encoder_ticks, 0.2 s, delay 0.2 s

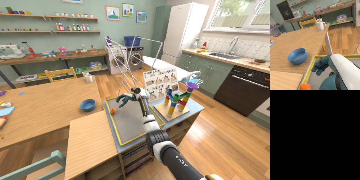R joints 49 0 65 52 -75 10, 663 -38 899, -17 79 -58, 98 21 0, 51, tips 15 14 125, 24 79 125, 6 80 125, -10 40 66, -21 39 60. Torso joints 301. Base. Head -14 31. Camera 115 -25 1417, 79 -21 -58, -25 -97 2
2600,2050,2792,2639,1200,2159,51,15,14,125,24,79,125,6,80,125,-10,40,66,-21,39,60,301,0,0,2048,1885,2406

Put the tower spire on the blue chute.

2587,2027,2772,2624,1228,2138,50,15,14,125,24,79,125,6,80,125,-10,40,66,-21,39,60,301,0,0,2048,1885,2406
